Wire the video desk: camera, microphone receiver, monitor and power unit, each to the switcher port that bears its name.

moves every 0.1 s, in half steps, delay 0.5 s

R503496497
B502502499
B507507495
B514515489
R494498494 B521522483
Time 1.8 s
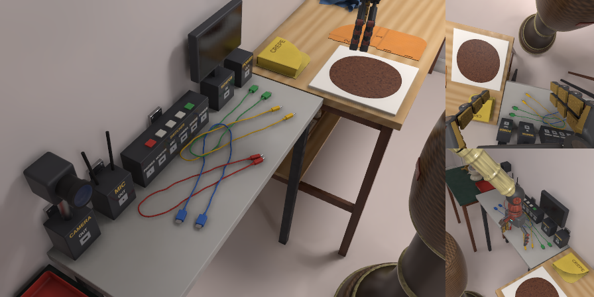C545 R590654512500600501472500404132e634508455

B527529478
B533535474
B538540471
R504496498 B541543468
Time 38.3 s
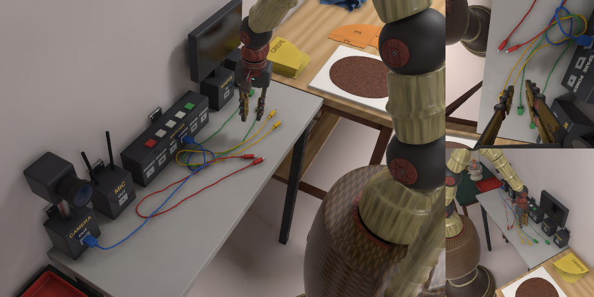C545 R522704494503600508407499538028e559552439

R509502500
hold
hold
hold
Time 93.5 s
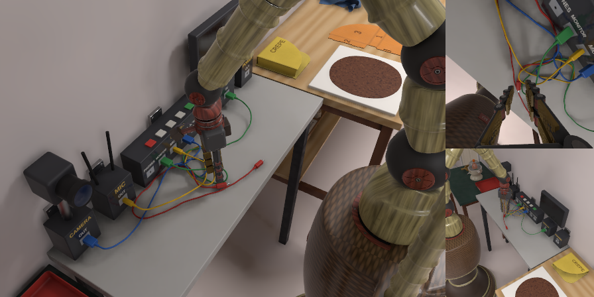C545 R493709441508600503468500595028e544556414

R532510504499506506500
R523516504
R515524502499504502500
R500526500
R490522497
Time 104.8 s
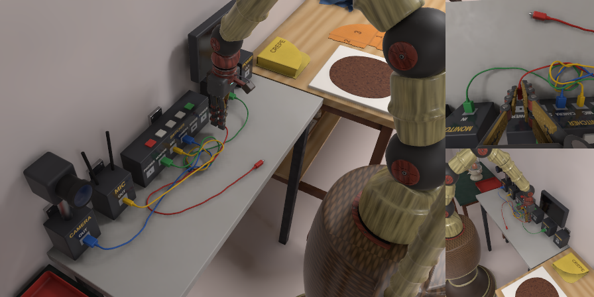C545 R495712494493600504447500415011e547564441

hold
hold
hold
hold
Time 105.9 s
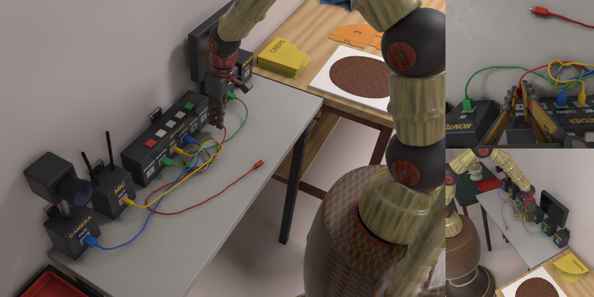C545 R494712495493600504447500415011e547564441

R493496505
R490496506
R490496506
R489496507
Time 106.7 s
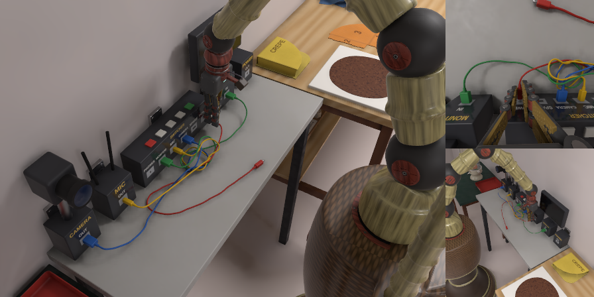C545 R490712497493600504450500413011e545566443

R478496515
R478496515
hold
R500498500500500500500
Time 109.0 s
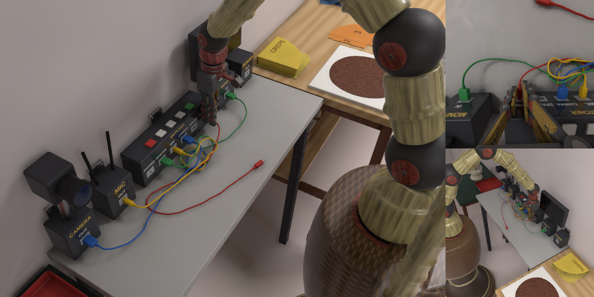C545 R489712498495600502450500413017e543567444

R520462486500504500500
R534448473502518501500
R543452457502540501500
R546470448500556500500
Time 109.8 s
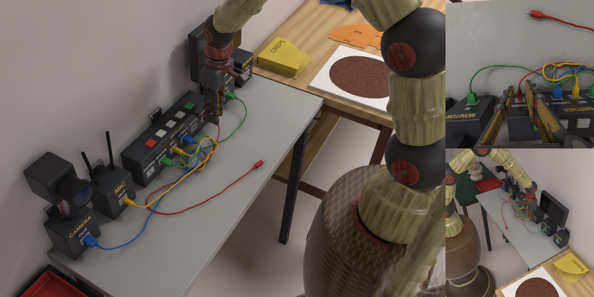C545 R495705493495600504439500420028e550560437

R532498460501566498500
R531498462500566500500
R531502462500566500500
R530500464501566498500
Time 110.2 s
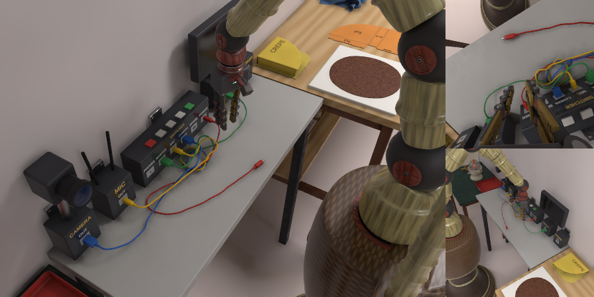C545 R501703484496600506413499450028e554556432

R530502464501566498500
R530502464500566500500
R532504460500566500500
R533508461501560498500
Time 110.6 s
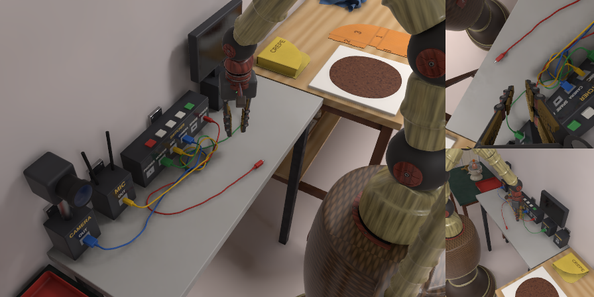C545 R508703475499600508400499500028e558553425

R535514458501552498500
R534520460500542500500
R530522464500528500500
R520516477500514500500
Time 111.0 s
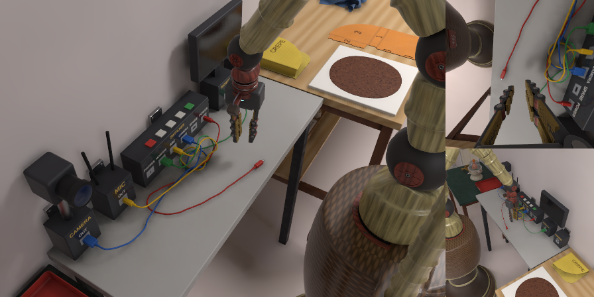C545 R513704469503600508408500540028e559552422

R509508489500506500500
hold
R503498499
hold
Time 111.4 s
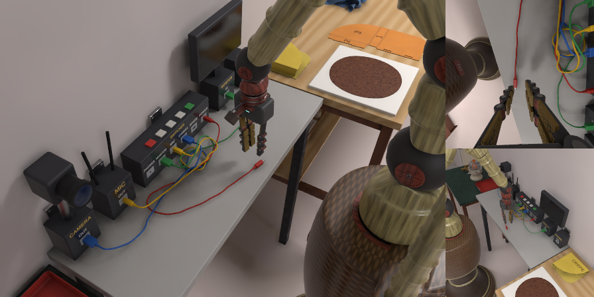C545 R520708460506600507428500570028e561552419

hold
hold
R502514501
R501532503
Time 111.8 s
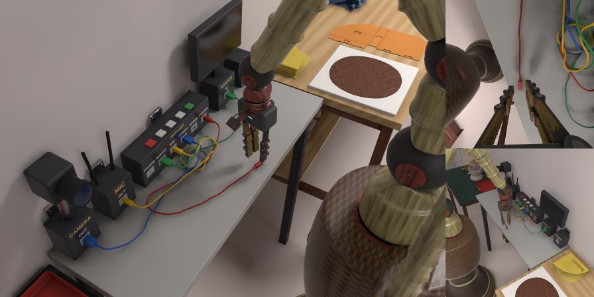C545 R521710459506600506430500572028e560552419

R501542503498500499500
R499540502
R503530499
R503518499
R503506499
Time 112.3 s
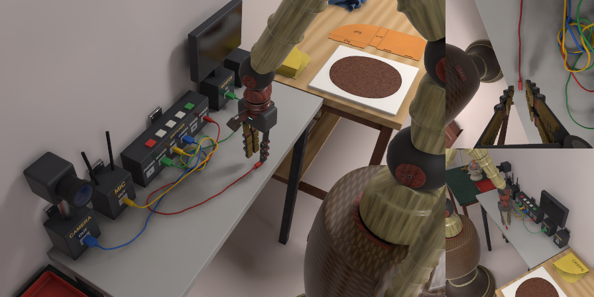C545 R521712459506600506430500572028e560553420

hold
hold
hold
hold
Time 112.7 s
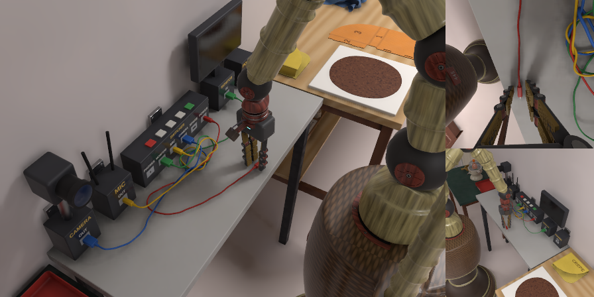C545 R521720459507600506430501572028e554558425

R500498500500500500472
hold
hold
hold
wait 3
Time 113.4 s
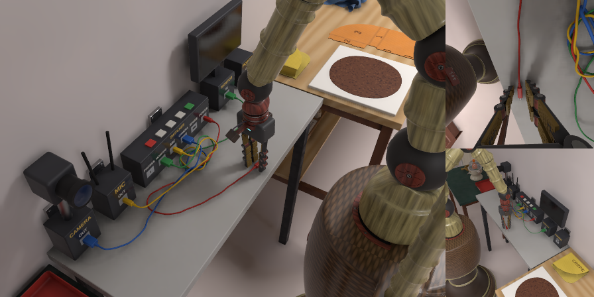C545 R520720459507600506430501572028e553559425

hold
hold
hold
hold
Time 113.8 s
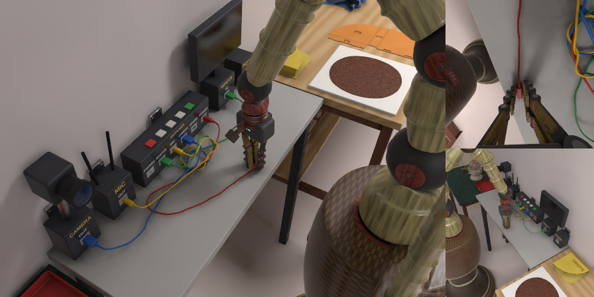C545 R520720459507600506430501572012e553559425

hold
R501466503500498500500
R502438513500492500500
R508430546501470503500
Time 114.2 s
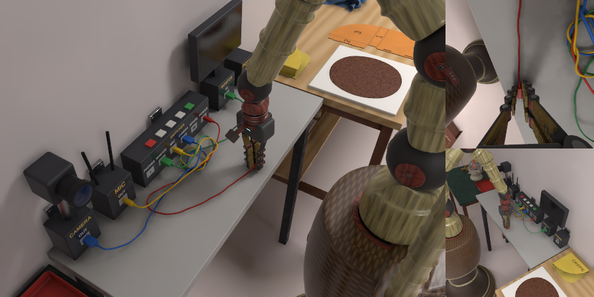C545 R520720459507600506430501572011e553559425

R516448581500448500500
R518466607500436500500
R517478613501432498500
R517486613500430500500
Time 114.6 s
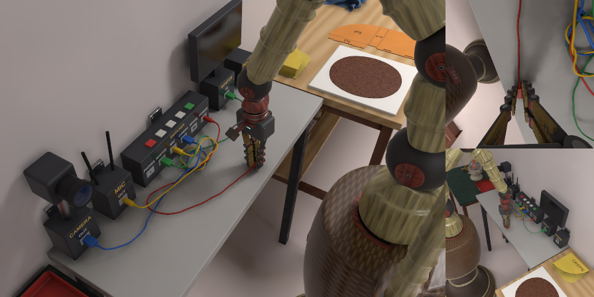C545 R520715460506600506429500570011e557555422

R517488611502428501500
R520492610502428501500
R521494609503428499500
R518498609503430499500
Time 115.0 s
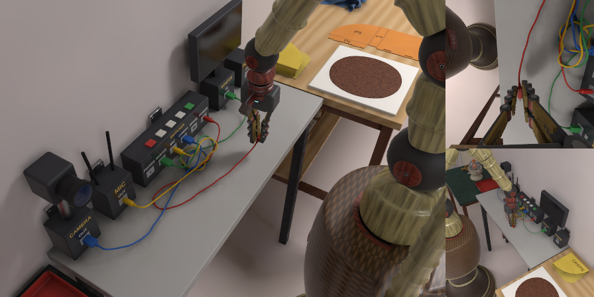C545 R523707479503600507407500536011e562553428

R516500610502430501500
R516502610502428501500
R518502614503428502500
R519508617503434502500
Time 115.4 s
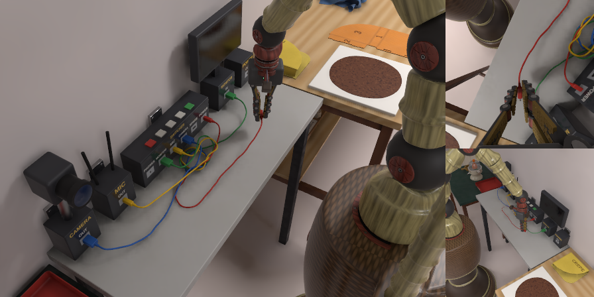C545 R526706499499600508400500493011e564555436

R517512620502440501500
R508516608503452499500
R496516592503464499500
R483512559504480500500
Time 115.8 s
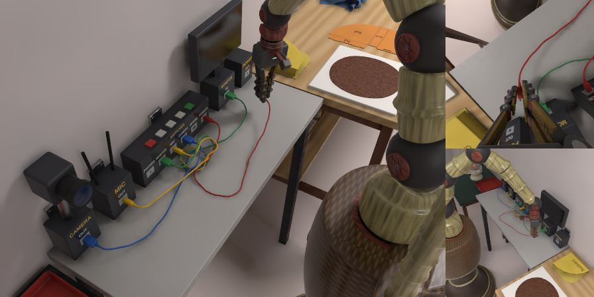C545 R530707525495600506419499441011e566563453

R474506534
R480500511
hold
R501496498500500500500
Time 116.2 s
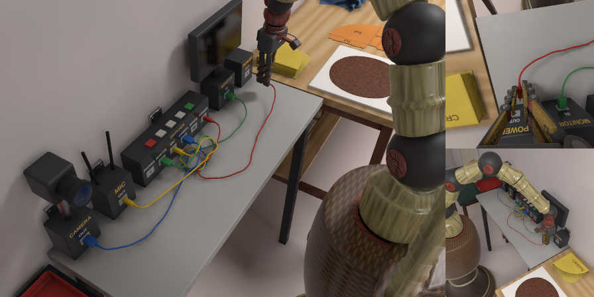C545 R532710548493600504444499417011e566575468

hold
hold
hold
R500496496
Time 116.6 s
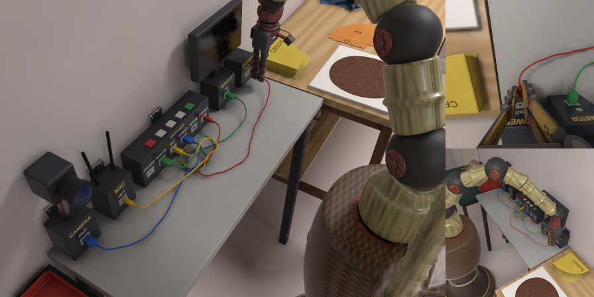C545 R528711552492600505447500415011e564578471

hold
R500496496
R501494494
hold
hold
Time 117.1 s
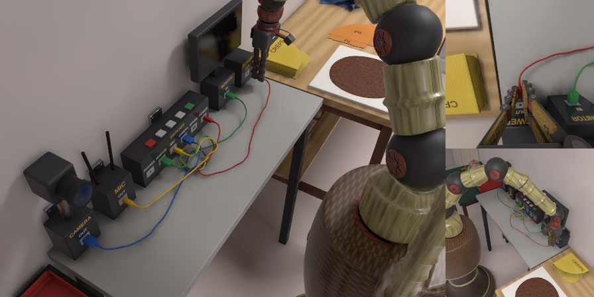C545 R528712553493600505447500415011e564579471

R499496497
hold
hold
hold
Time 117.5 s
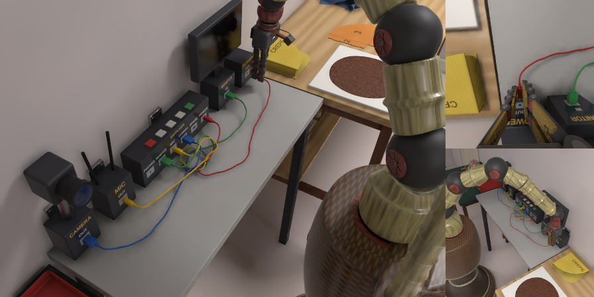C545 R529711552493600505447500415011e564578471

hold
hold
hold
R500496500
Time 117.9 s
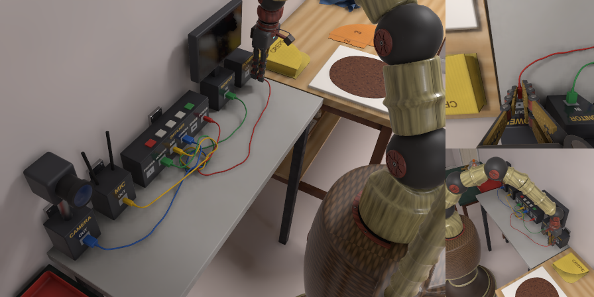C545 R528711552493600505447500415011e564578471

R496498502
R494498503
R493498505
R493496505
R493496505
R491496504
R491496504
R489496503
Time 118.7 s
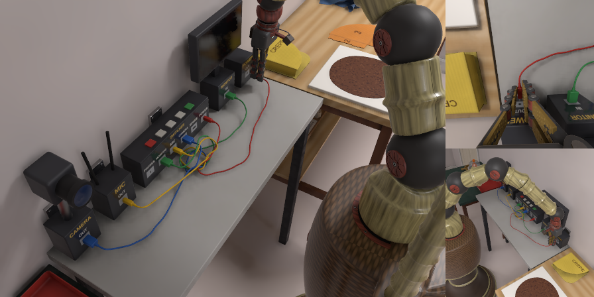C545 R527712553493600504447500415011e563579471

R488496505
R487496506
R484496507
R483496509
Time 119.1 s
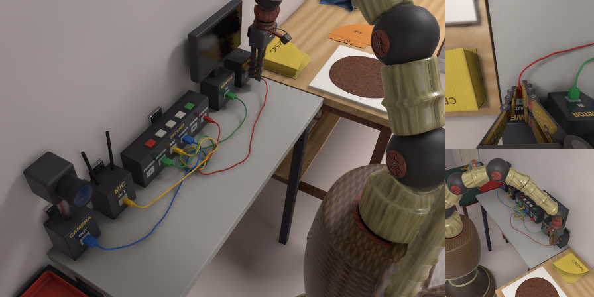C545 R526712554493600504447500415011e562580472

R481496510
R481496510
R477496512
R498498499500500500500
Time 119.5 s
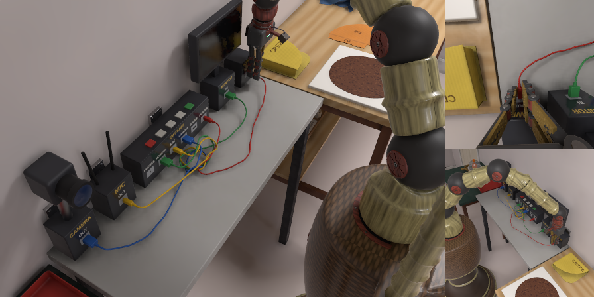C545 R525712555493600504447500415011e561582473

R499496497502500504500
R499496497
hold
hold
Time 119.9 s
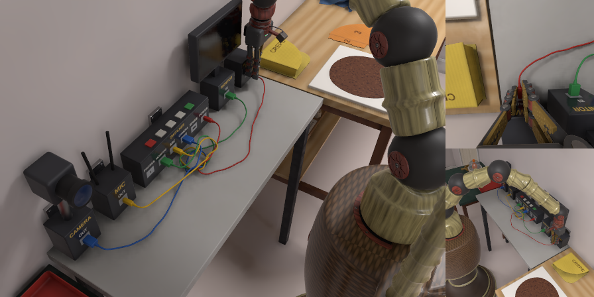C545 R524712556494600503447500415011e560583474

R497496498
hold
R499496497502500504500
R503496495
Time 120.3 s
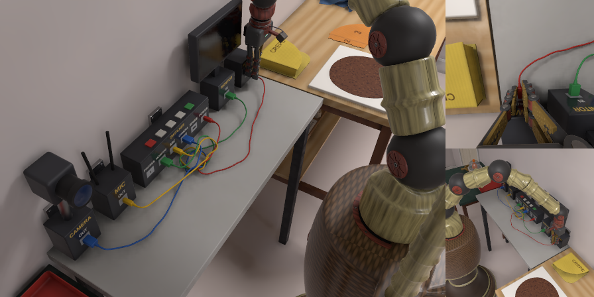C545 R524712556494600503447500415011e560582473

hold
R503494495502500501500
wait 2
R502494497
hold
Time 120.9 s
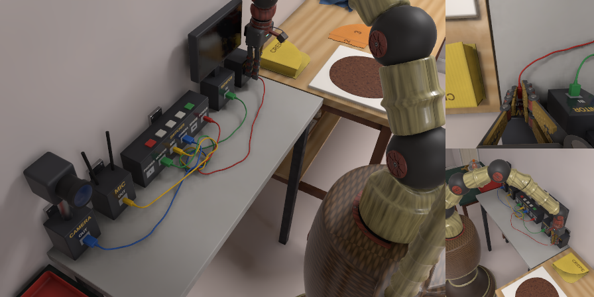C545 R524712556493600504447500415011e561581473

hold
hold
R502494497500500500533
hold
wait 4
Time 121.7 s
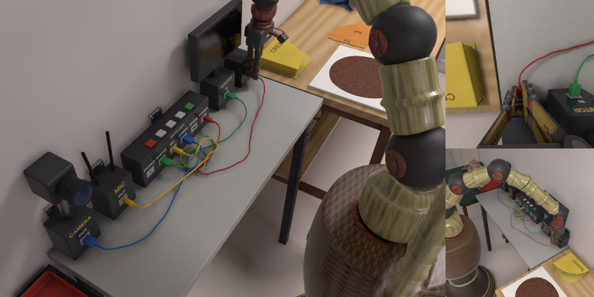C545 R524712556492600505447500415011e561581473

hold
hold
hold
hold
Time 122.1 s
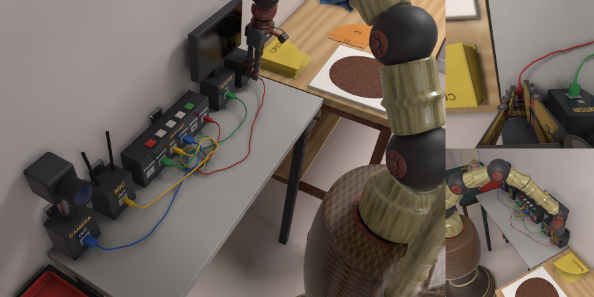C545 R524711555492600505447500415026e561581473

R506490494
R520468486
R541444473
R569426456
R588424442
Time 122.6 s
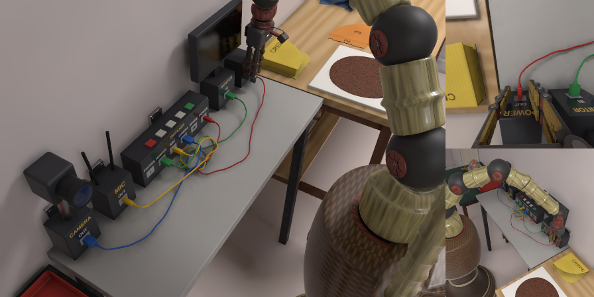C545 R524712555492600505447500415044e561581473

R591430441
R583442446
R565456459
R547468469
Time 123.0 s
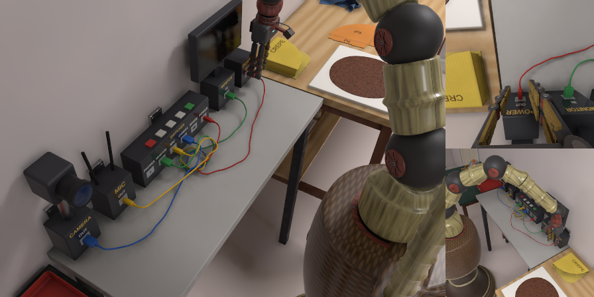C545 R532703551492600505447500415044e567573466

R523484483
R508492493
hold
hold
